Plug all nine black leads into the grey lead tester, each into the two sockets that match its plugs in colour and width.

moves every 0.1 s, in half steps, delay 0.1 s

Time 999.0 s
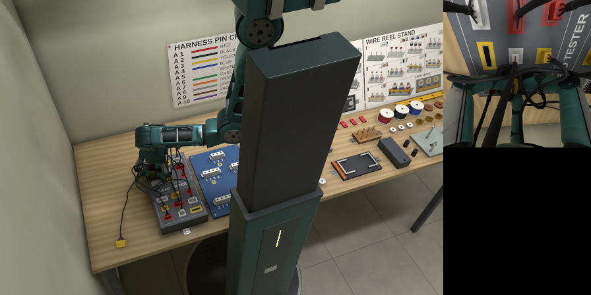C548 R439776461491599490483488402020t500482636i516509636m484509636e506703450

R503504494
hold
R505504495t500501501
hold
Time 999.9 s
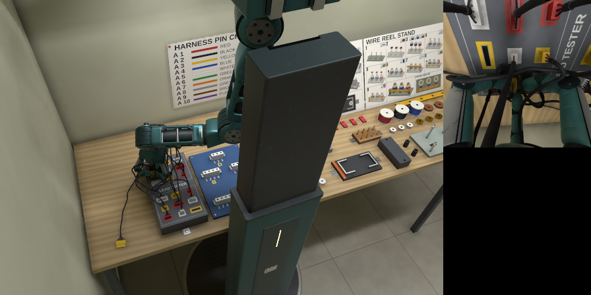C548 R439775461491599490483488402020t500481637i515509636m484509636e506703450

R499506504
R499506504
R500508502500500500500
R500508502t500499501
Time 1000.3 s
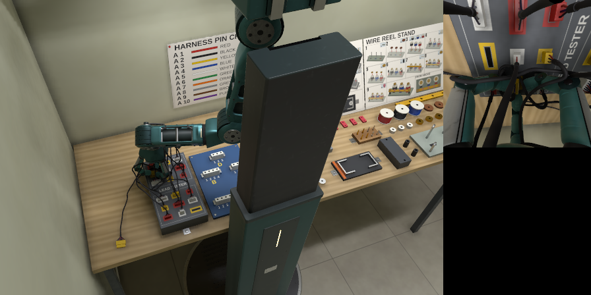C548 R439776462492599489483488402018t500484636i515509636m484509636e506703450

Rt500498501
Rt500497501
Rt500497502
Ri498499500m501499500
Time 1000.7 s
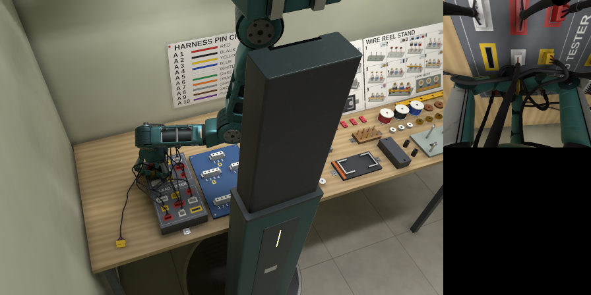C548 R439776462492599490483489402018t500484635i516509636m484509636e505703450

Rt500499502i496497500m504498500
R502506500t500499501
R502508500i495497500m500500499
Ri495497499m499500499
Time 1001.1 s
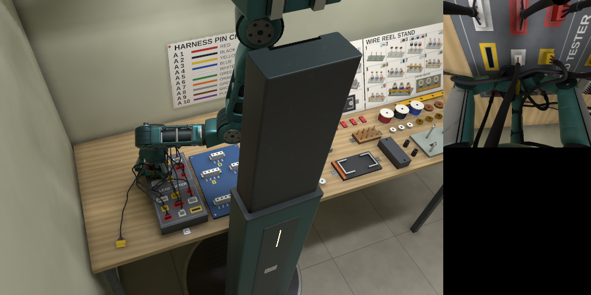C548 R439776462491599490483489402015t500484635i513507637m486508637e505703450

Ri498499500
R500506500t500503499i494497495m507496496
Rt500508496i488493489m514492491
Rt500512492i482490483m519489485
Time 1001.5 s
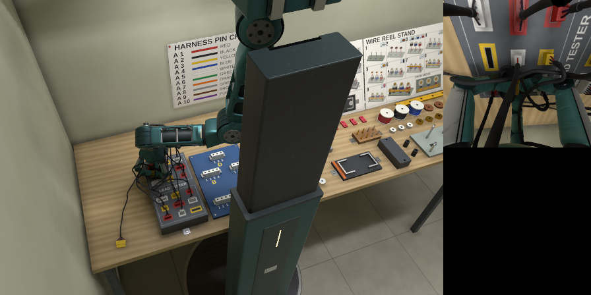C548 R439776462492599490483489402013t500485635i511506637m486508636e505703450

hold
Rt500513492
Ri482489484
hold
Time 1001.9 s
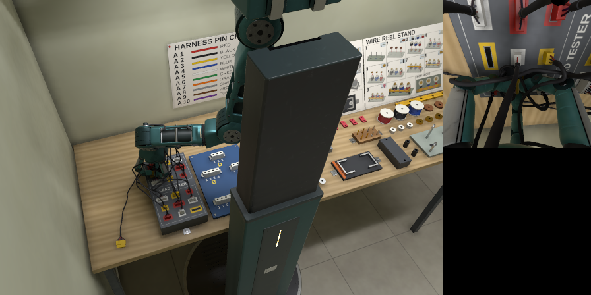C548 R439776462492599490483489402012t500485635i511506637m487507635e505703450

hold
R502506500500498498500
R501506496503498494500
R501506494505500493500
R501506492506500491500
